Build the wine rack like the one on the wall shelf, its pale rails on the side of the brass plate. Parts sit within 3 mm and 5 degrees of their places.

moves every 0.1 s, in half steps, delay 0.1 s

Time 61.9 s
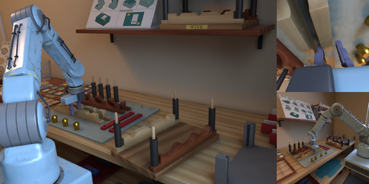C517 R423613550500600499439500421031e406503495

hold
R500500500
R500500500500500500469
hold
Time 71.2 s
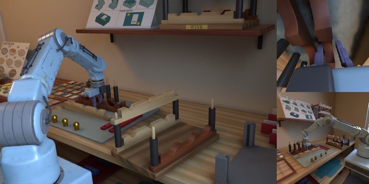C517 R444614577500600500439500421031e420525509

hold
R500500500499500502469
hold
hold
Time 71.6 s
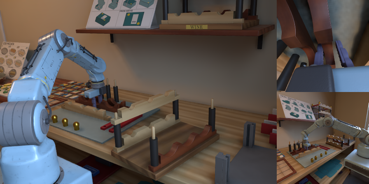C517 R444615577499600500439499421029e421526509

hold
hold
hold
R500488500
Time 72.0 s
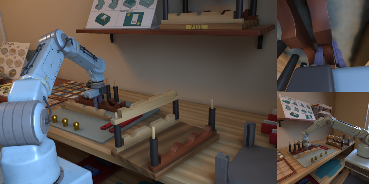C517 R444615577499600500439499421021e421526509

R500466500
R505452496500498500500
R511450491498496499500
R526450477498490499500
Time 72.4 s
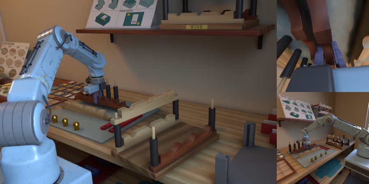C517 R445608577499600500440499420021e421522508

R546452456500482500500
R560452442502476501500
R566452434500474500500
R564452430498474499500
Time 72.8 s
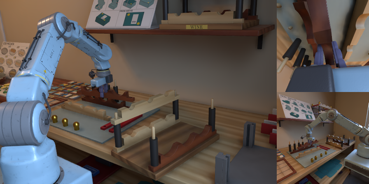C517 R456597567499600500453500412021e426510501

R562454429498474499500
R562456429499474502500
R563456425499474502500
R561458421500474500500
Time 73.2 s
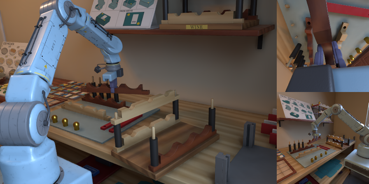C517 R470587551499600500472500404021e434497491

R558460421498472499500
R557462420498474499500
R558462418500474500500
R557464416500474500500
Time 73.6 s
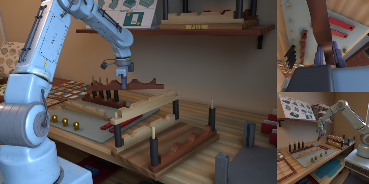C517 R483578534500600500492500400021e441486478

R556466414497474500500
R552470417497474500500
R554472413500472500500
R554476410500474500500
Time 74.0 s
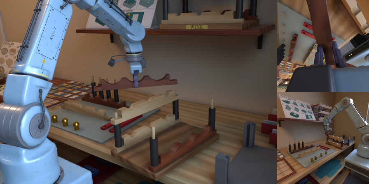C517 R495571515500600499513500401021e447479465

R553478410500474500500
R552482409500474500500
R552486409498474499500
R553492408498472499500
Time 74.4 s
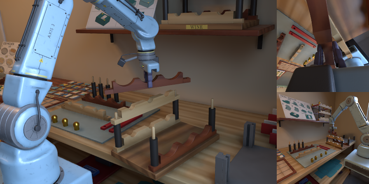C517 R507567495500600500533500406021e451474453

R553498410499472502500
R555504409499474502500
R556510410500474500500
R556518414500474500500
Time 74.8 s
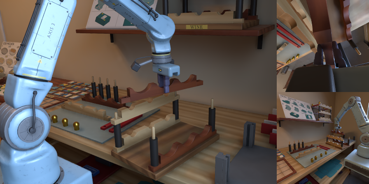C517 R519567475499600500552500414021e456473445

R558526418500474500500
R550526433498478499500
R537522451498484499500
R521514473500490500500
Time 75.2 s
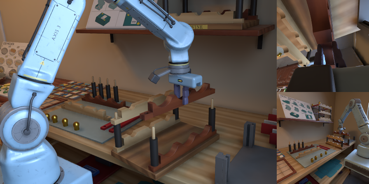C517 R530573459499600499566500425021e465475439

R510506490
hold
hold
hold
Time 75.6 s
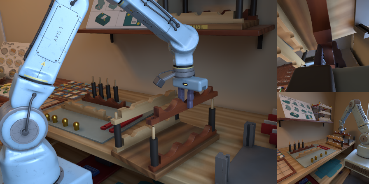C517 R532574456499600500568500427021e468476438

hold
R500506503501500498500
R500514503
R499516502501500498500
R500516500
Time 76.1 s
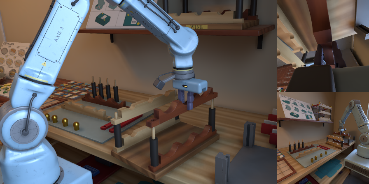C517 R532576457500600500568500427021e469477439

R500520500
R502524501
R500526500
R500528500
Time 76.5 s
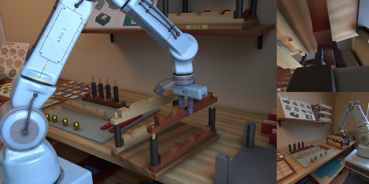C517 R533581457500600500568500427021e471478439

R500526500
R500522500
R500512500
hold
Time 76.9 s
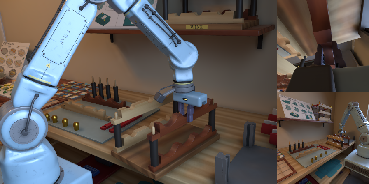C517 R533586457500600500568500427021e473480441

hold
R500502500502500501510
hold
hold
hold
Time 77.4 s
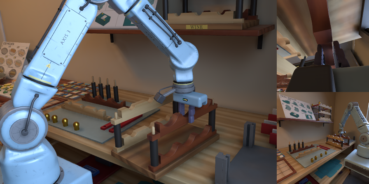C517 R533586457500600501568501427031e474480440

R499490502500502500500
R495470504500506500500
R494444508497512500500
R496420517495522504500
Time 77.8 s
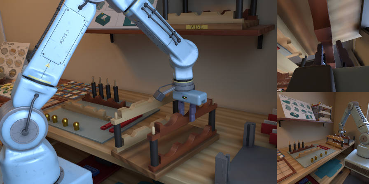C517 R532583457500600501567501426031e472479440

R491418530497526505500
R483432549498526506500
R474456568498526506504
R463480587495528507500
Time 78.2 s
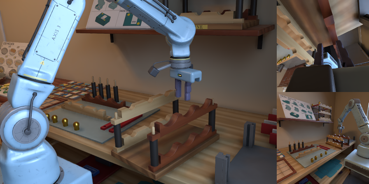C517 R530567464497600499552501415031e464475441

R454500590495528507500
R450510592498530506500
R448520591500530507500
R447526590500530507500
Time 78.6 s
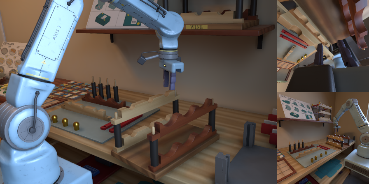C517 R520565483492600497532500405035e460476450

R448528588500530507500
R447530585500530507500
R447532585500530507500
R448532588500528507500
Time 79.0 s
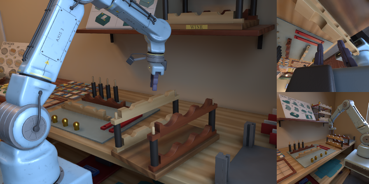C517 R508571502486599499510500400035e458480460

R447530590501530508500
R448530588503530507500
R449530586503530507500
R450530587503528507500
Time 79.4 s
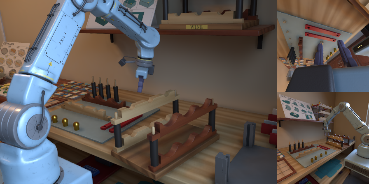C517 R496578522480598503487500401035e455486472

R453530591503530507500
R453528591503530507500e477540553
R454526593504530508500e477542553
R457524595505530506500
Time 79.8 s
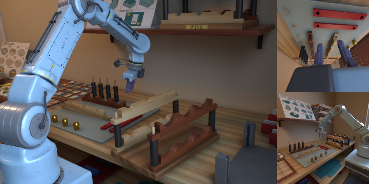C517 R485585542477597509464500407035e451494483

R461522597504530505500
R464520597504528505500
R467518599505530506500
R470514601507530505500
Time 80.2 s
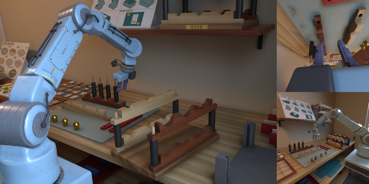C517 R476590563475595517444500417035e447505494

R474512602507530505500
R480508601507528505500
R488504590507524505500
R494502567505518503500
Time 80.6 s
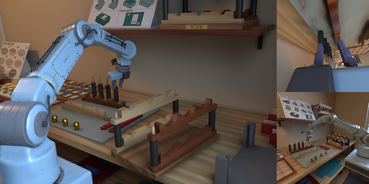C517 R470592585476594526427500432035e444520504

R499500539504512501500
R501500516503506500500
hold
R503500500
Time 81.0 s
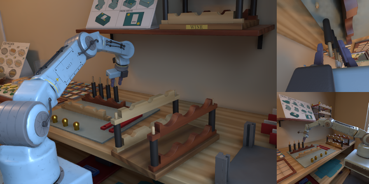C517 R468593595477593530421500439035e445529508

hold
hold
R496516502
R491532506
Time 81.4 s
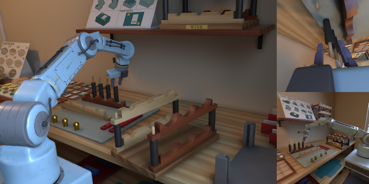C517 R469593595477593530421501439035e445529508

R487538508497498500500
R488530506
R492518504
hold
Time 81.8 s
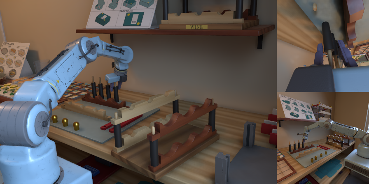C517 R467600596477593529421500439035e445534509

hold
R500498500500500500465
hold
hold
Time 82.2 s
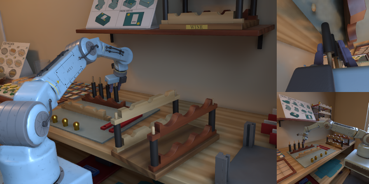C517 R466601596477593529421500439033e444535509

hold
hold
hold
R500498500
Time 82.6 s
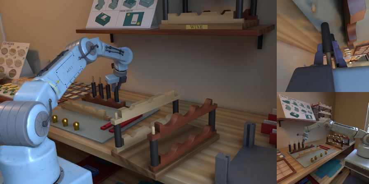C517 R466601596477593529421500439022e444534509

R501482498
R503464492
R505458469500502500500
R509462443
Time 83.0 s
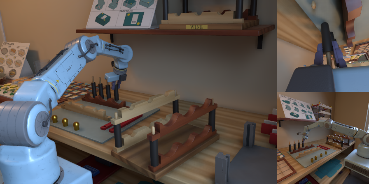C517 R466597596477593529421500439022e444532509

R512458418500502500500
R518458405
R522458400499502502500
R526460401499504502500
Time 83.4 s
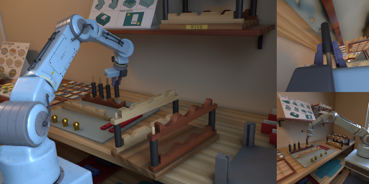C517 R469588580478593530420500440022e441510499

R530460401
R534462404498504499500
R539462403
R541462404
